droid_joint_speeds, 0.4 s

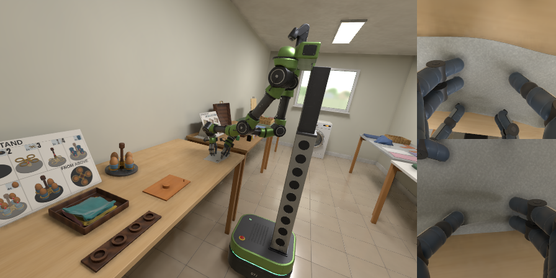R joints -30 -6 97 28 -61 111, 439 8 841, 24 -5 -97, -6 -100 4, 49, tips 0 -34 145, 12 33 147, -12 32 147. L joints -17 23 61 40 -84 109, 524 9 841, -24 3 -97, 3 -100 -4, 49, tips 0 34 145, 12 -33 147, -12 -33 146. Torso joints 728. Base. Camera -61 1470 1381, 39 -88 -26, -90 -43 11

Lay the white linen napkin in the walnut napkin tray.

[0.00, 0.01, -0.04, 0.01, 0.02, -0.02, 0.60, 0.000, 0.000, 0.000, 0.000, 0.000, 0.000, 0.000, 0.000, 0.000, 0.00, 0.02, -0.06, 0.00, 0.03, -0.03, 0.61, 0.000, 0.000, 0.000, 0.000, 0.000, 0.000, 0.000, 0.000, 0.000, -0.001, 0.000, 0.000, 0.000]
